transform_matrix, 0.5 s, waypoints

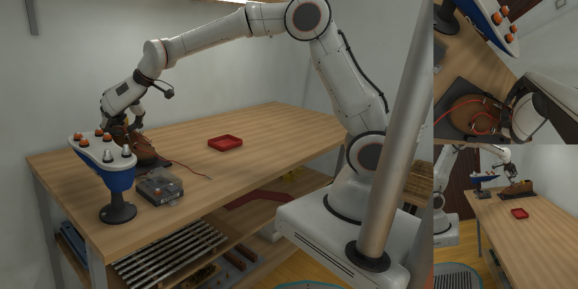R 650 430 102, 41 -18 -89, 12 98 -14, 4, tips 24 48 154, 25 85 157, 9 62 105, -14 57 94, -30 55 85. Base. Camera -268 726 445, 75 -55 -37, -58 -82 4
matrix: -0.904 0.123 0.410 0.650 0.052 0.982 -0.180 0.430 -0.425 -0.141 -0.894 0.102; gripper: 0.004; thumb: 0.024 0.048 0.154; index: 0.025 0.085 0.157; middle: 0.009 0.062 0.105; ring: -0.014 0.057 0.094; little: -0.030 0.055 0.085
base: 0.000 0.000 0.000

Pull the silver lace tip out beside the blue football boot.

matrix: -0.857 0.011 0.516 0.629 -0.062 0.990 -0.124 0.432 -0.512 -0.138 -0.848 0.101; thumb: 0.024 0.049 0.155; ring: -0.014 0.058 0.093; little: -0.030 0.056 0.084
